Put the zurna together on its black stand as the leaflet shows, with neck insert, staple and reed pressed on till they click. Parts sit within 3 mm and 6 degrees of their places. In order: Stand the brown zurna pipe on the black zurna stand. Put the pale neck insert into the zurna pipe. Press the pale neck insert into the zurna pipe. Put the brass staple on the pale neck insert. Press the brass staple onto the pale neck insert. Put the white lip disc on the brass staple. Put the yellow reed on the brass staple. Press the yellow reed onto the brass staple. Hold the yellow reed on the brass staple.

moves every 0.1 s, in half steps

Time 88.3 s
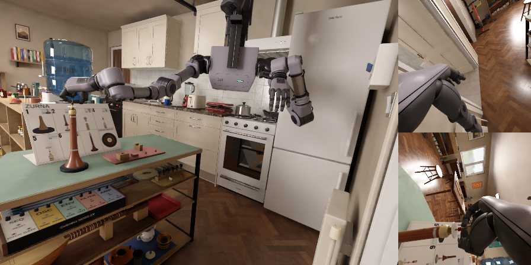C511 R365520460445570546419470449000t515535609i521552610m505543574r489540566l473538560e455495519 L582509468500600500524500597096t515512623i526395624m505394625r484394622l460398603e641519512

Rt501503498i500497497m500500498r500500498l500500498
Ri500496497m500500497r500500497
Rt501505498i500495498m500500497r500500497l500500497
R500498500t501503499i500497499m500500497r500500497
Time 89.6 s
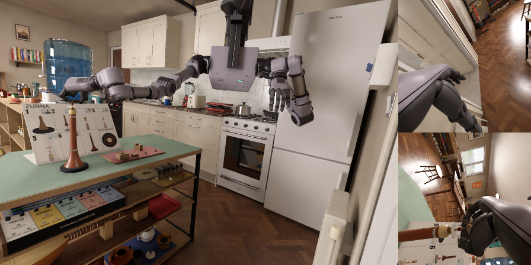C511 R365520460445570546419470449000t516535609i521551610m505544568r489541560l473538555e455495518 L582509468500600500524500597096t515512623i526395624m505394625r484394622l460398603e641519512

R498502498t500502499i500498499
Rt500501500i500499500
Rt500499500i500501500
hold
Rt500499500i500501500
Rt500498500i500501500
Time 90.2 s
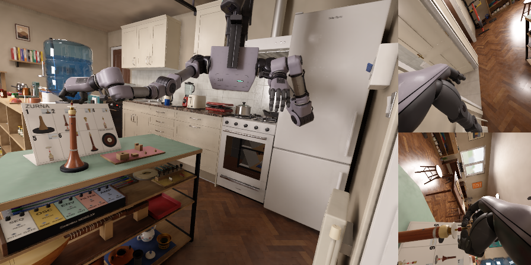C511 R364520460445570546419470449000t515534609i521553610m505544568r489541560l473538555e455494518 L582509468500600500524500597096t515512623i526395624m505394625r484394622l460398603e641519512

Rt500496500i500504500
Rt501494500i501509500m500500502r500500502l500500501
Rt501494500i501510500m500499504r500499503l500499503
Rt500497500m500499505r500499504l500499504
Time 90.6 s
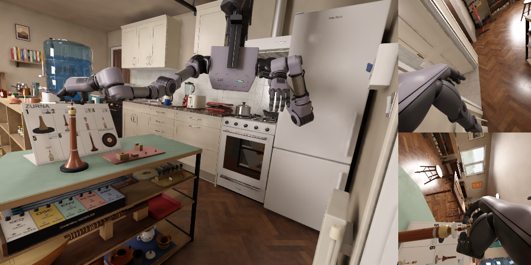C511 R364520460445570546419470449010t516528609i522562610m505543571r489540563l473538557e455494518 L582509468500600500524500597096t515512623i526395624m505394625r484394622l460398603e641519512

Rt499500500m500500504
Rt500502500r500500502l500500502
Rt500500499i500501500
R500492500t500496500i500505500m500500501r500500501
R502484500t500491502i501508500
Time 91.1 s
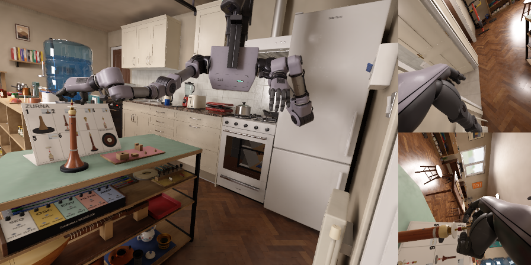C511 R364520460445570546419470449012t515527608i523566610m505544574r489540565l473538559e455494518 L582509468500600500524500597096t515512623i526395624m505394625r484394622l460398603e641519512

R509476493t500490500i501510500
R518474485t500489502i501510502
R532476473t500490506i501511507
R541480465t500492507i501508507
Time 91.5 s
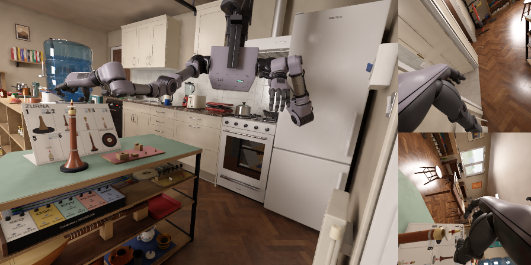C511 R368515457445570546419470449032t515514612i524579613m505544574r489540566l473538559e456493516 L582509468500600500524500597096t515512623i526395624m505394625r484394622l460398603e641519512

R548484458
R548486458
R546484460
R547484462
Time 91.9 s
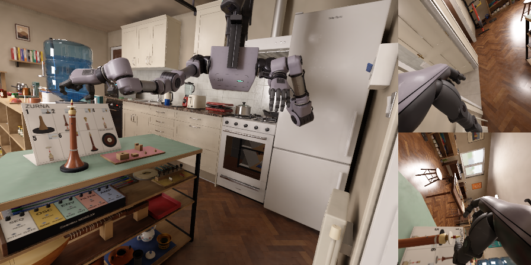C511 R378511449445570546419470449039t515510616i524583617m505544574r489540566l473538559e462488511 L582509468500600500524500597096t515512623i526395624m505394625r484394622l460398603e641519512

R537488468
R527492480
R514496488
hold
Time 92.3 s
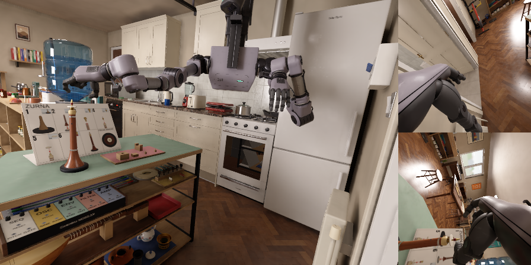C511 R384510444445570546419470449039t515510616i524583617m505544574r489540566l473538559e465483507 L582509468500600500524500597096t515512623i526395624m505394625r484394622l460398603e641519512

hold
hold
hold
hold
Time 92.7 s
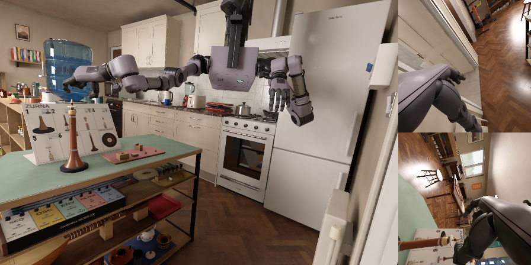C511 R384510444445570546419470449039t515510616i524583617m505544574r489540566l473538559e465483507 L582509468500600500524500597096t515512623i526395624m505394625r484394622l460398603e641519512

R498500500
hold
hold
hold
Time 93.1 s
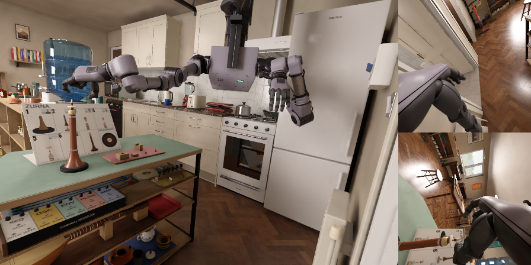C511 R383510444445570546419470449039t515510616i524583617m505544574r489540566l473538559e465482507 L582509468500600500524500597096t515512623i526395624m505394625r484394622l460398603e641519512

done
